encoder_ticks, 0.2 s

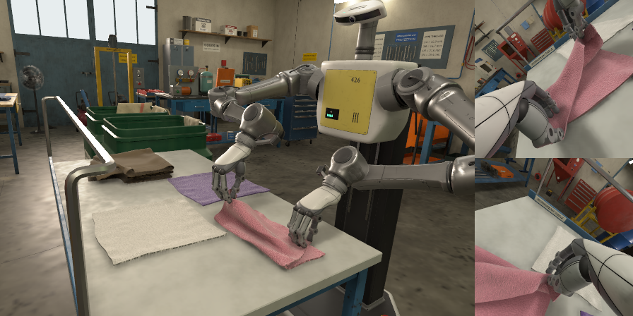R joints 73 27 -81 104 42 -85 97, 628 50 897, -9 0 -100, 100 -2 -9, 0, tips 18 49 132, 27 63 136, 7 63 135, -11 57 131. L joints 38 65 -80 133 5 -72 94, 510 228 821, 8 0 -100, -100 0 -8, 29, tips 15 -28 134, 25 -73 135, 7 -73 135, -11 -75 131. Torso joints 719. Base. Camera 1075 747 1236, -53 -80 -26, -84 54 4
2879,2354,1127,3231,2530,1079,3147,0,18,49,132,27,63,136,7,63,135,-11,57,131,2484,2789,1142,3563,2099,1225,3118,29,15,-28,134,25,-73,135,7,-73,135,-11,-75,131,719,0,0,2048

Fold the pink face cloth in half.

2879,2354,1127,3230,2531,1079,3147,0,21,77,116,22,42,126,6,51,129,-11,57,131,2481,2786,1142,3558,2096,1228,3118,29,15,-27,134,25,-73,135,7,-74,135,-11,-74,131,719,0,0,2048
